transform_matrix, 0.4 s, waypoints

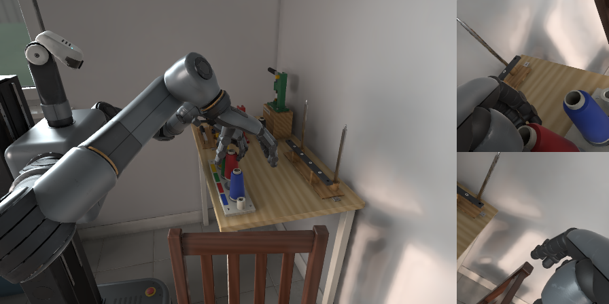R 514 -208 315, 0 1 -100, 100 0 0, 96, tips 17 -13 122, 29 106 123, 6 107 125, -18 107 121. L 530 113 145, 0 0 -100, -95 30 0, 35, tips 17 -19 123, 26 -71 124, 6 -70 124, -14 -43 56. Base. Camera 411 -766 628, 11 88 -47, 99 -13 -2
right matrix: 0.000 1.000 0.005 0.514 1.000 0.000 0.005 -0.208 0.005 0.005 -1.000 0.315; gripper: 0.096; thumb: 0.017 -0.013 0.122; index: 0.029 0.106 0.123; middle: 0.006 0.107 0.125; ring: -0.018 0.107 0.121
left matrix: -0.302 -0.953 0.001 0.530 -0.953 0.302 -0.002 0.113 0.002 -0.002 -1.000 0.145; gripper: 0.035; thumb: 0.017 -0.019 0.123; index: 0.026 -0.071 0.124; middle: 0.006 -0.070 0.124; ring: -0.014 -0.043 0.056
base: 0.000 0.000 0.000

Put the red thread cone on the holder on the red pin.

left matrix: -0.302 -0.953 0.002 0.531 -0.953 0.302 -0.002 0.113 0.001 -0.002 -1.000 0.111; gripper: 0.021; thumb: 0.018 -0.037 0.120; index: 0.025 -0.061 0.122; middle: 0.006 -0.060 0.121; ring: -0.013 -0.043 0.056
